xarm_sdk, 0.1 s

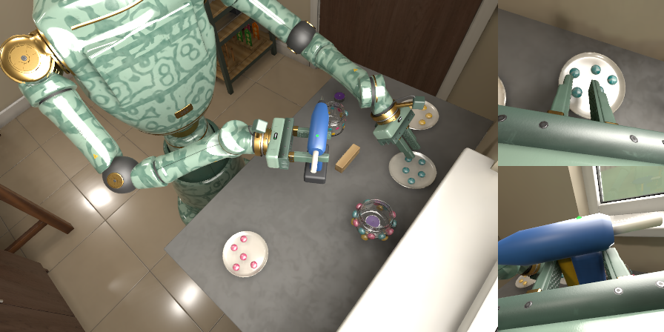R 563 174 1036, 73 68 0, 68 -73 1, 50. L 640 428 853, 68 19 -71, 28 -96 0, 24. Base. Camera 845 -118 1625, -50 19 -84, 57 80 -16
right.set_servo_cartesian([563.4, 173.6, 1035.5, 71.3, -89.6, 151.5])
right.set_gripper_position(388)
left.set_servo_cartesian([640.1, 428.4, 852.7, 179.8, -44.7, 16.3])
left.set_gripper_position(185)
base.move(0.0, 0.0, 0.0)

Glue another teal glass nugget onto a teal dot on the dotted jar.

right.set_servo_cartesian([563.2, 173.6, 1036.1, 34.9, -89.6, 187.9])
right.set_gripper_position(374)
left.set_servo_cartesian([640.6, 428.5, 833.0, 179.8, -44.7, 16.5])
base.move(0.1, -0.1, 0.0)
